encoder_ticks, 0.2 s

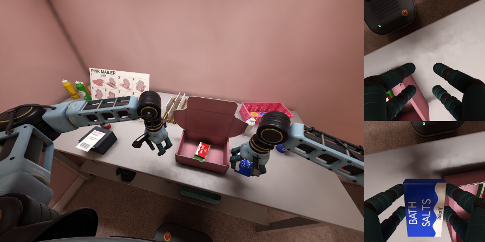R joints 77 51 -80 121 83 -94 -12, 397 -161 115, 0 0 -100, 17 99 0, 51, tips 19 -33 131, 19 34 131, -19 34 131, -19 -34 131. L joints 83 57 -83 126 -93 93 134, 382 181 135, 0 1 -100, 42 91 1, 23, tips 19 20 131, 19 -20 131, -19 -20 131, -19 20 131. Torso joints 670. Base. Head 14 45. Camera 131 19 573, 69 18 -70, 25 -97 0
2924,2631,1137,3424,2989,976,1916,51,19,-33,131,19,34,131,-19,34,131,-19,-34,131,2996,2701,1101,3481,995,3111,3568,23,19,20,131,19,-20,131,-19,-20,131,-19,20,131,670,0,0,2048,2211,2557

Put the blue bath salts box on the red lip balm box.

2937,2459,1129,3295,2974,963,1956,36,19,-28,130,19,27,131,-19,27,130,-19,-28,130,2996,2701,1101,3481,995,3111,3568,24,19,20,131,19,-20,131,-19,-20,131,-19,20,131,670,0,0,2048,2209,2557
